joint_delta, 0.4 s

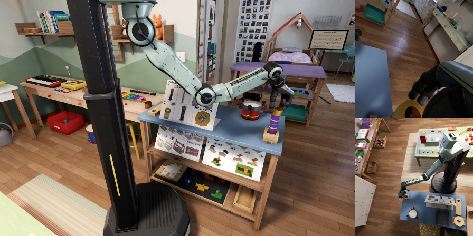R joints 5 38 78 12 -80 -20, 803 -5 206, 0 -1 -100, 96 28 0, 62, tips 19 15 149, 31 97 150, 9 96 150, -13 48 79. Torso joints 650. Base. Camera 109 -903 665, 12 88 -46, 99 -15 -2

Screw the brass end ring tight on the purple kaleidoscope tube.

R544580346684442165499t500499500m500500500r500500500 B500500500
